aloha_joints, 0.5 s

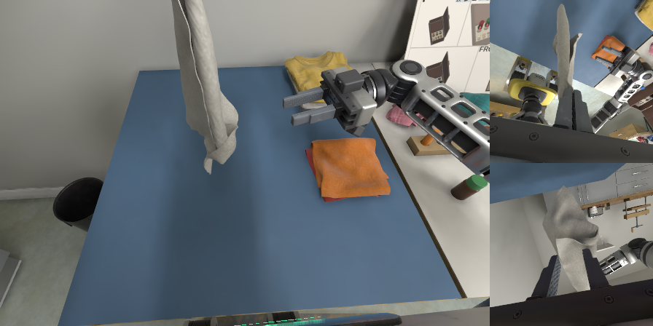R joints 35 45 -38 87 137 -77 -85, 426 -122 250, -16 98 -10, -99 -16 0, 34. L joints 114 16 -76 65 128 -112 -97, 419 35 504, -28 -27 -92, 34 -93 17, 2. Torso joints 443. Base. Head -5 55. Camera 112 -6 546, 57 -5 -82, -9 -100 0
[1.989, 0.282, -1.333, 1.127, 2.235, -1.953, -1.692, 0.02, 0.608, 0.784, -0.660, 1.510, 2.395, -1.342, -1.485, 0.31, 0.443, 0.000, 0.000, 0.000, -0.088, 0.959]

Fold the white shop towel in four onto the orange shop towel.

[2.014, 0.283, -1.381, 1.158, 2.246, -1.952, -1.903, 0.00, 0.590, 0.780, -0.663, 1.512, 2.389, -1.336, -1.500, 0.31, 0.443, 0.000, 0.000, 0.000, -0.088, 0.959]
